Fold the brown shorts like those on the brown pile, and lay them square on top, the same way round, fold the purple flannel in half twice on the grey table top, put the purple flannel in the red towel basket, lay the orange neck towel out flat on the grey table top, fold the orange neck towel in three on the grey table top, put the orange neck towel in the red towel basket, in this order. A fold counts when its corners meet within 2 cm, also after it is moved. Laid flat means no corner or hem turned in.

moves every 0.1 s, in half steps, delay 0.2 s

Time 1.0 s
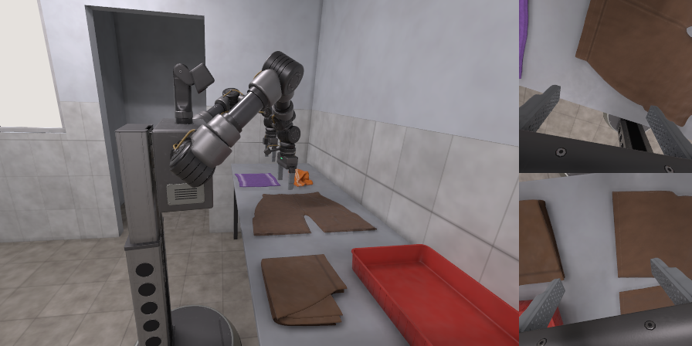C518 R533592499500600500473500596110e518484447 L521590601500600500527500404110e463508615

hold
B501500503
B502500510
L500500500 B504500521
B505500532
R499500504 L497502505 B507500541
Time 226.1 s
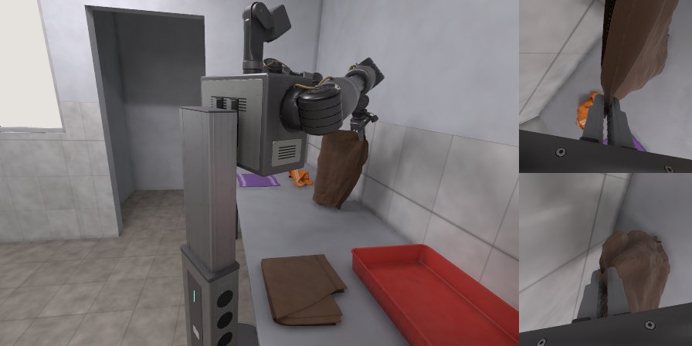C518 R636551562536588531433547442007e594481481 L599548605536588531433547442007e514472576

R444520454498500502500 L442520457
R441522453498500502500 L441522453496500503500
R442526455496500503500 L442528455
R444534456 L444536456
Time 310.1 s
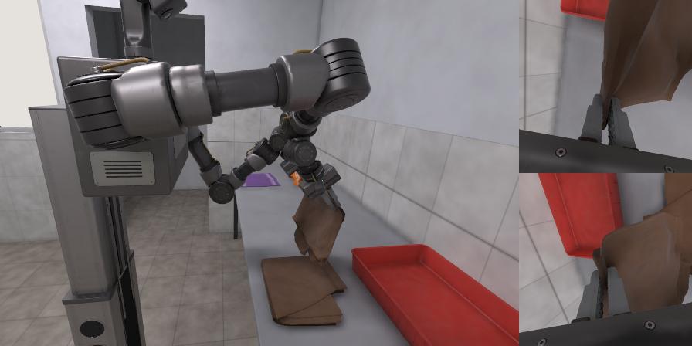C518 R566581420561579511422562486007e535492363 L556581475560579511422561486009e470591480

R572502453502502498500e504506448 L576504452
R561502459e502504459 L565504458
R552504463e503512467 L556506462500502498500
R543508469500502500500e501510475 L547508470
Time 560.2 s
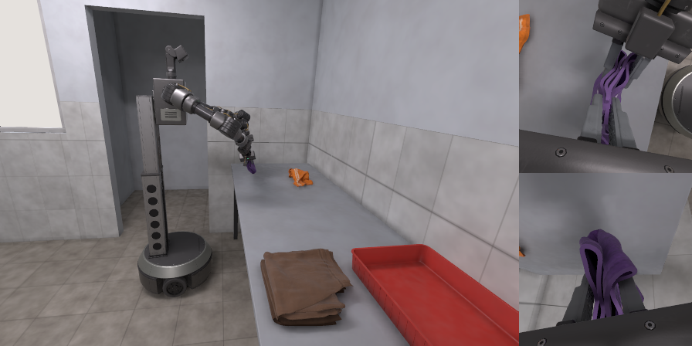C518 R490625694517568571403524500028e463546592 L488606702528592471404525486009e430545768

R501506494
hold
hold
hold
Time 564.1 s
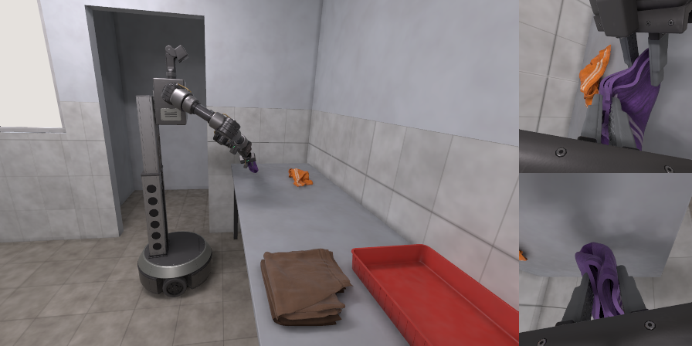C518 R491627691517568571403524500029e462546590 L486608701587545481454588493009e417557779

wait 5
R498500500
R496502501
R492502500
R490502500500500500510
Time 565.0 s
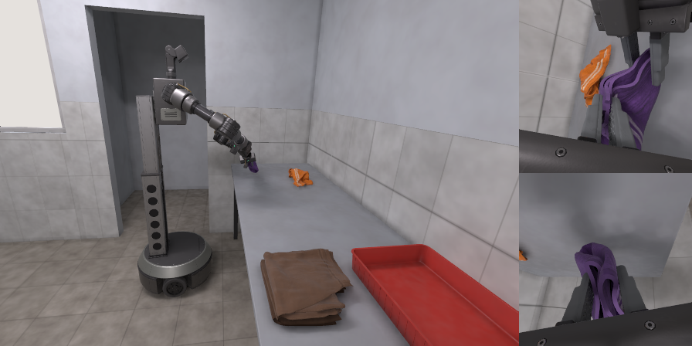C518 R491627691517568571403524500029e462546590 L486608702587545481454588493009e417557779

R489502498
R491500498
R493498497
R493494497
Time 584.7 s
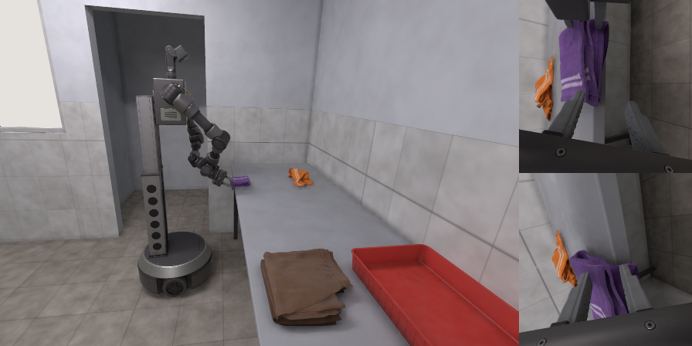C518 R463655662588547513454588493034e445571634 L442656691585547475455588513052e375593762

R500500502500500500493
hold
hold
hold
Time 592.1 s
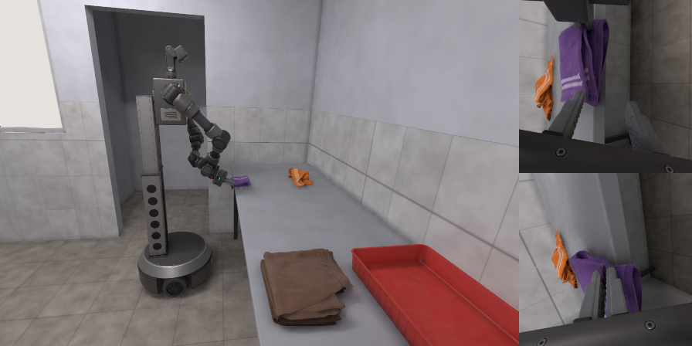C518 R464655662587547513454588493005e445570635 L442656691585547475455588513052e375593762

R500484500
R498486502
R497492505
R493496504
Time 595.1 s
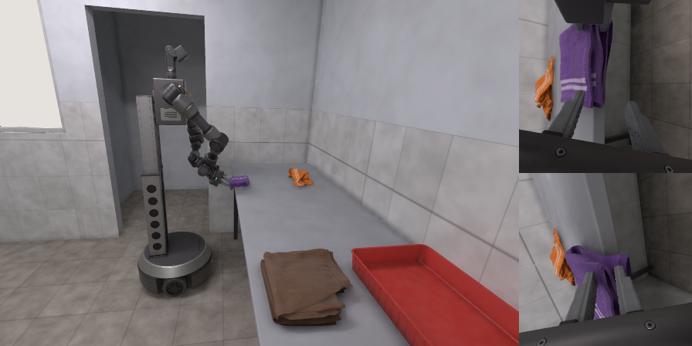C518 R458656664587547513454588493024e441574633 L442656691585547475455588513052e375593762

R479502496500500500512
R479504498
R479504498500500500523
R479504498
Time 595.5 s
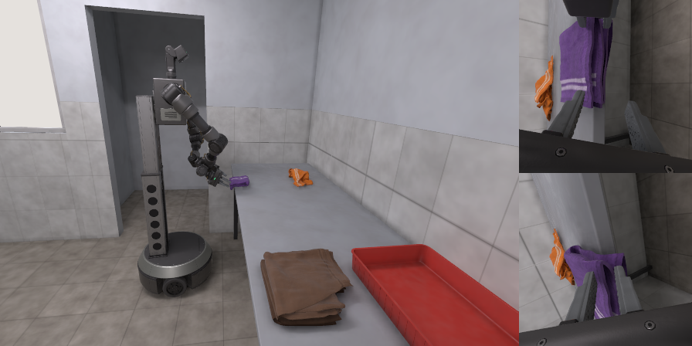C518 R455656663587547513454588493027e440576631 L442656691585547475455588513052e375593762

R477506497500500500511
R479506496
R483506497500500500503
R487504498
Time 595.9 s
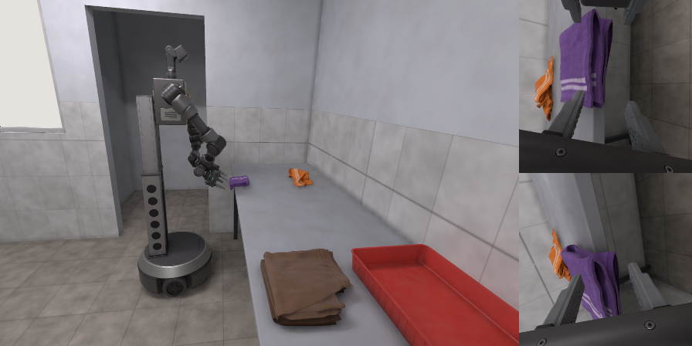C518 R451657663587547513454588493060e438578630 L442656691585547475455588513052e375593762

R492504500
hold
hold
hold
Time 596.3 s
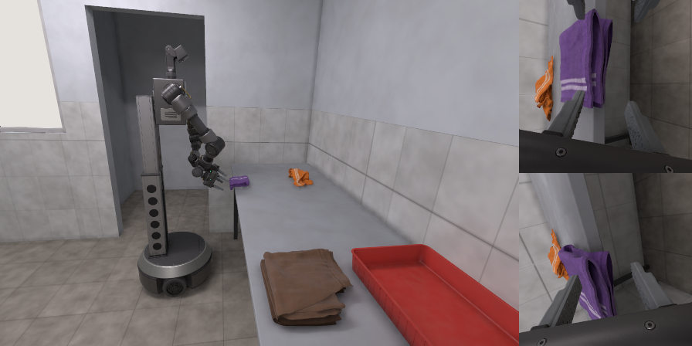C518 R448658662587547513454588493063e436580629 L442656691585547475455588513052e375593762

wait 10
R504500499 L504500499
R508502500500500500508 L510502500500496498500
R517504503 L520506500500492498500
R526504505500500500512 L527508501500490500506
R534504505 L537506501500490500500
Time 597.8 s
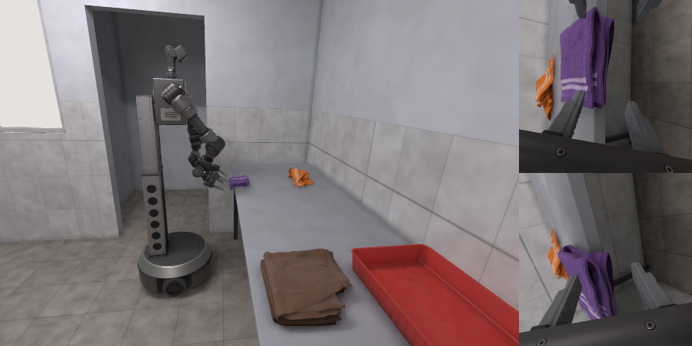C518 R449658662587547513454588493063e436579630 L443656691585547476455588512052e375593761

R538502505 L541504500500490500500
R538500507 L544502497
R538500505 L542500498
R535500503 L540500498
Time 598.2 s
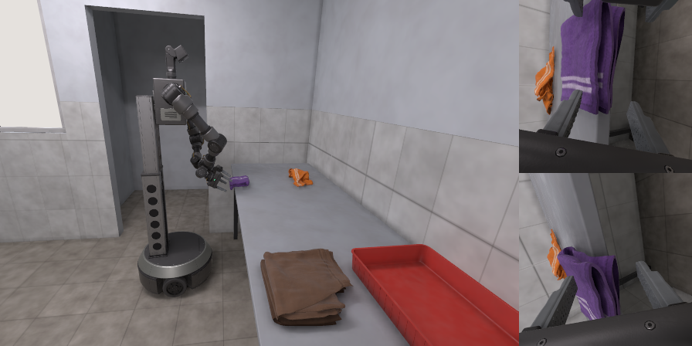C518 R455659663587547513454588493075e439576634 L451657691587546482455589509058e377594756

R531500504 L534498497
R523500503 L524500497
R515500503 L516500499
L508500498
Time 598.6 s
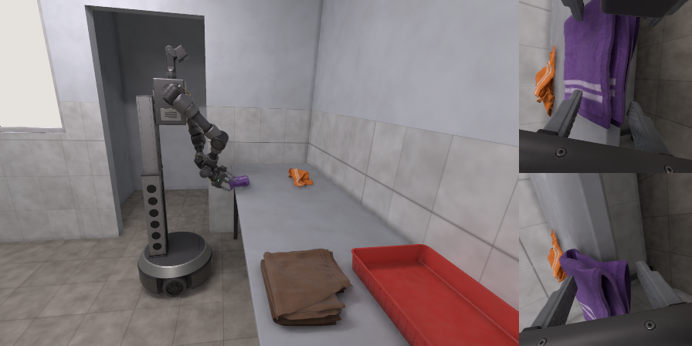C518 R462659664587547513454588493075e442572639 L458657690587546482455589509058e380593754

R500500500
hold
hold
R500498500
R498498500500500500491 L498498500500500500494
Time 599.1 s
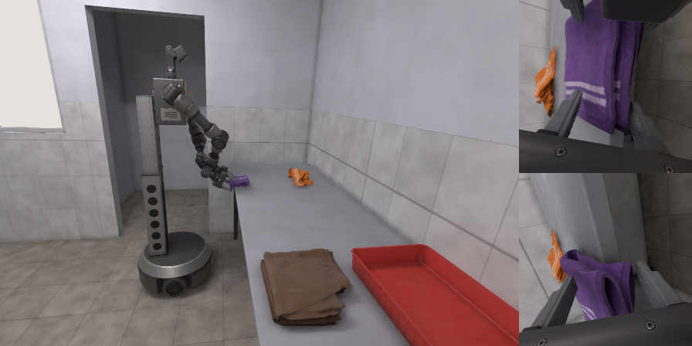C518 R463659664587547512454588493075e442571640 L460657690587546482454589509058e382593753

R496496501
R496496499500500500485 L498498500500500500491
R496496499 L498498500
R496496499500500500492 L498496500500500500496
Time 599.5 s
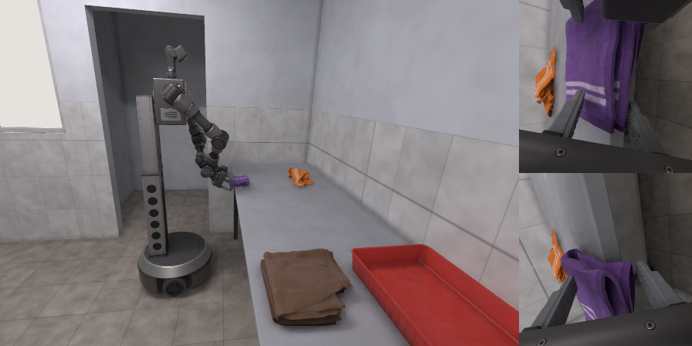C518 R463659664587547512454588493069e442571640 L459657690587546482454589509049e382593753

R496494499 L496496501
R496494499500500500493 L498498500500500500496
R496496499 L498498500
R496496499 L498498498
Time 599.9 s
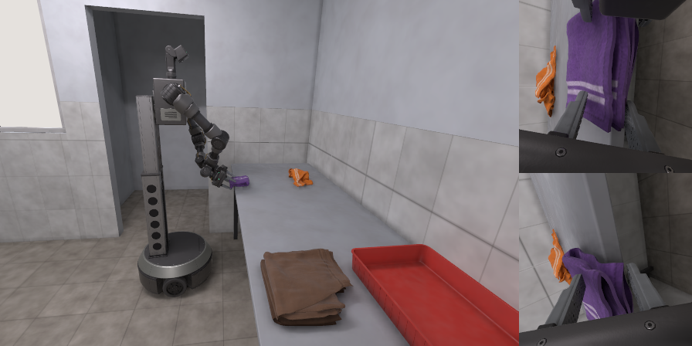C518 R462658664587547512453588493048e443571638 L459656690587547482454589509041e381593754

R496496499 L498496498
R496494501500500500490 L498498500500500500495
R496496501 L498498500
L498498500
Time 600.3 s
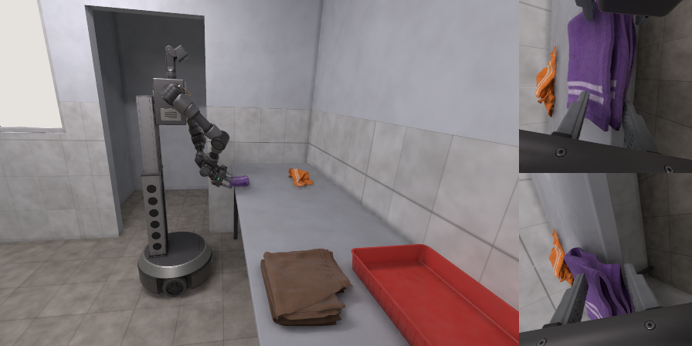C518 R461657664587547512453588493040e443572636 L458656690587547482454588509036e381593754

R498498498
hold
hold
hold
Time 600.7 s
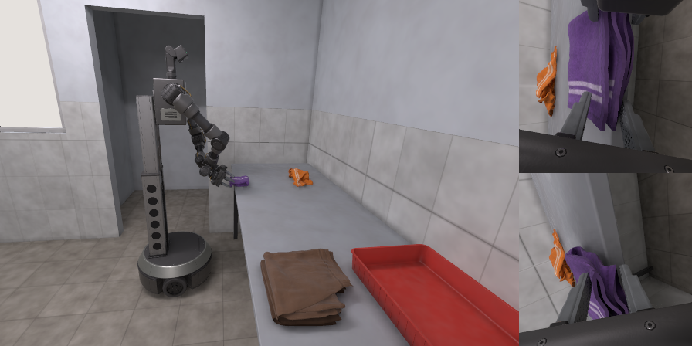C518 R461656664587547512453588493037e443572636 L458656690587547482454589509036e381593754

L498500500
R498498500 Le506498501
R494498501 L496498501
R492498500 L496496501
R493498497 L494496501
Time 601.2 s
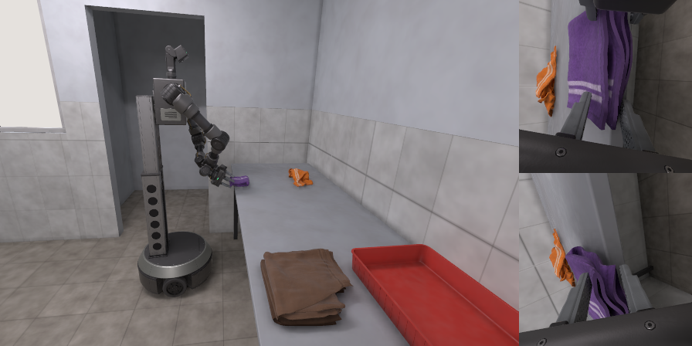C518 R461656664587547512453588493037e443572635 L458656690587547482454589509036e381593755

R493496497 L492498500
R492496500 L494498499
R492496500 L494498499
R494498499 L496498501
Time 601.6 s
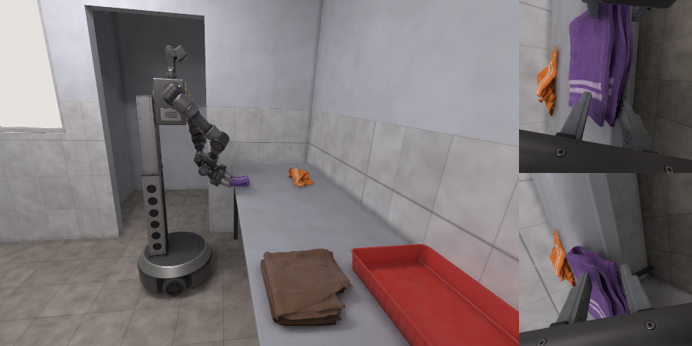C518 R459656664587547512453588493037e443573634 L457655690587547482454588509036e381592755

R496498499 L496498501
hold
hold
hold
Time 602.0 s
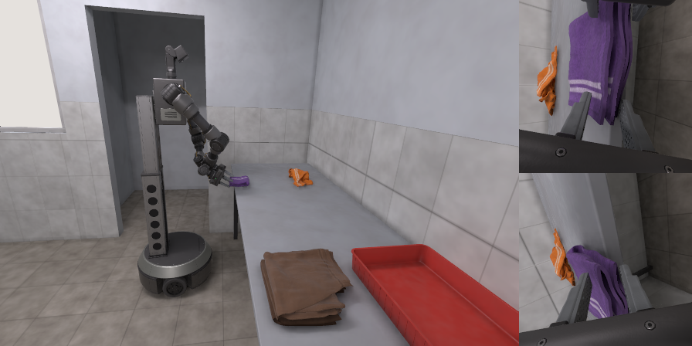C518 R458655664587547512453588493037e442574632 L456655690587547482454588509036e381593756

R500500500500500500495 L500500500500500500494
hold
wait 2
R500502500500500500493 L500500500500500500494
hold
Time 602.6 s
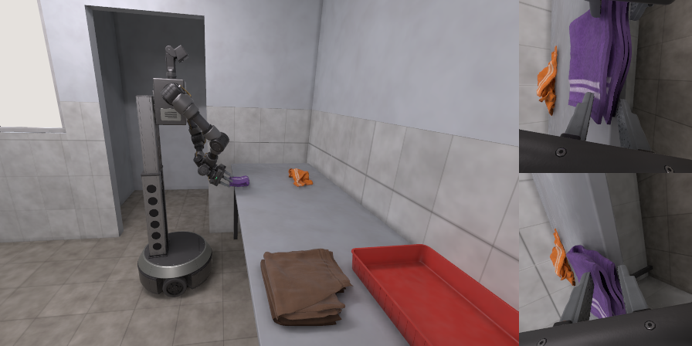C518 R458655663587547512453588493032e442574632 L456655690587547482454588509030e381593756

L500502500
hold
hold
hold
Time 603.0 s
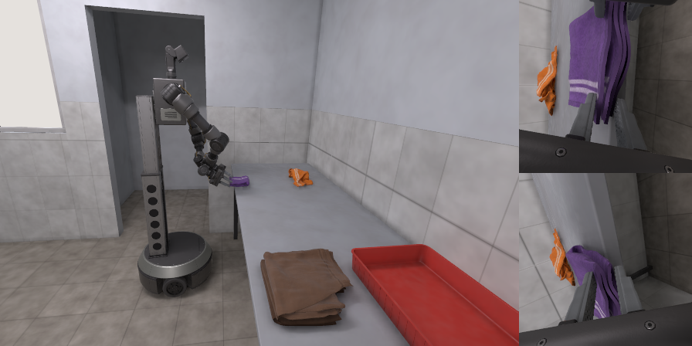C518 R458655664587547512453588493025e442574632 L456655690587547482454588509024e381593756

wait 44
R500500500500500500494 L498500500500500500493
hold
hold
L500500500
hold
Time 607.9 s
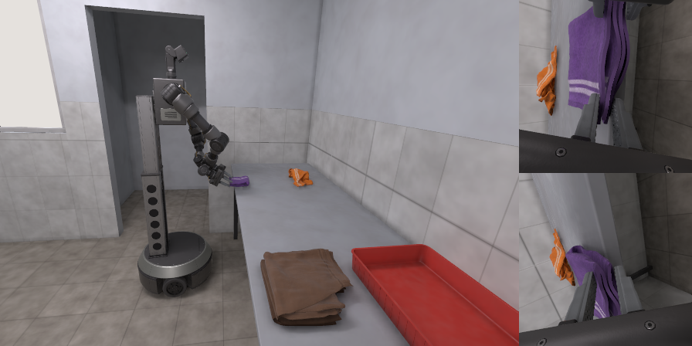C518 R458656663587547512453588493025e442574632 L456655690587547482454588509017e381593756

hold
R498500500500500500493 L500500500500500500494
R498502500
hold
hold
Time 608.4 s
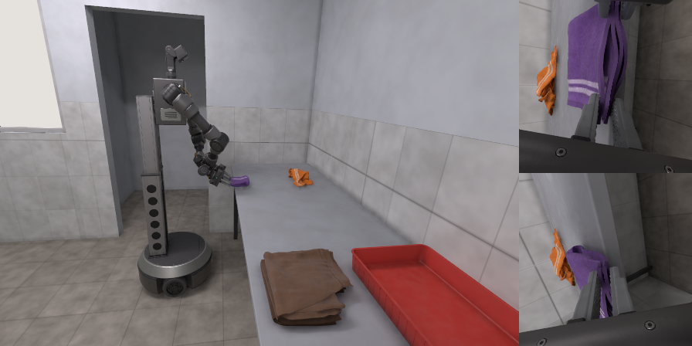C518 R458655664587547512453588493013e442574632 L456655690587547482454588509013e381593756

hold
R500500500500500500495 L500500500500500500495
L500502500
hold
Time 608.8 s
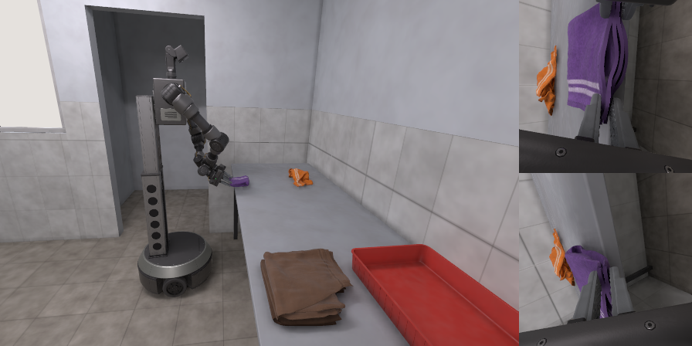C518 R458656664587547512453588493013e442574633 L456655690587547482454588509013e381593756

hold
hold
R500500500500500500495 L498500500500500500495
R500502500500500500495
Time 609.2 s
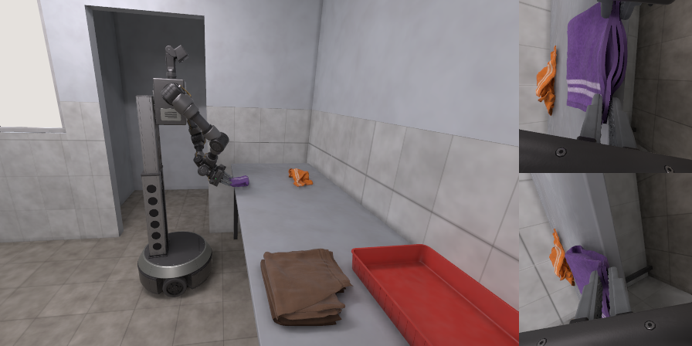C518 R458656664587547512453588493010e442574633 L456656690587547482454588509010e381593756

L500500500500500500495
L500500500500500498495
hold
hold
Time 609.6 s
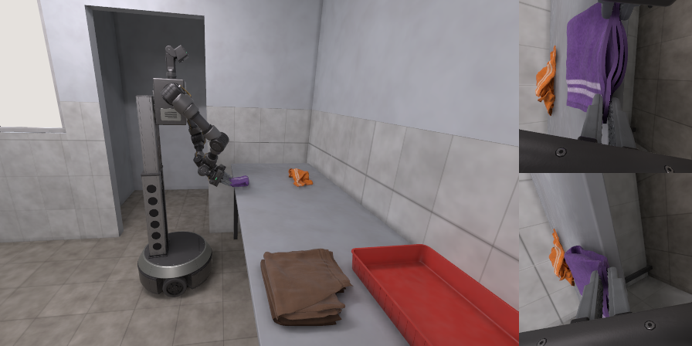C518 R458656664587547512453588493008e442574633 L456656690586547482454588509009e381593756

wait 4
R506498499 L504500501
R510496500 L509498502
R519494502 L515494503
R526494505 L519492504
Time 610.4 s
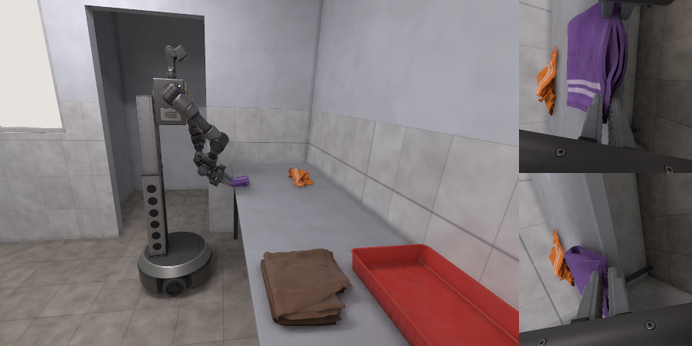C518 R458656664587547512453588493008e442574633 L456656691587546482455589509009e380593755

R527494505 L521494504
R525494503 L517496503
R517498503 L513496502
R513498502 L508496500
